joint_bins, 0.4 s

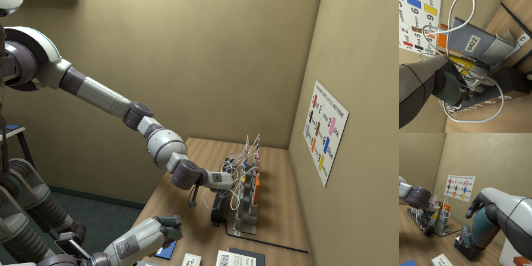R joints 36 89 -59 114 69 22 22, 583 -388 225, 49 52 -70, 75 15 64, 9, tips 24 37 133, 26 79 135, 8 54 93. L joints 68 8 -81 74 -4 -91 57, 796 -31 75, 21 58 -79, -97 4 -23, 0, tips 16 -43 154, 25 -65 155, 9 -55 82. Torso joints 541. Base. Camera 613 -796 718, 9 90 -44, 100 -9 2

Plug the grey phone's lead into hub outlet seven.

128 128 128 128 128 128 128 19 128 128 128 128 128 128 128 128 128 128 128 128 128 128 128 128 12 128 139 129 126 112 130 127 128 135 128 128 128 128
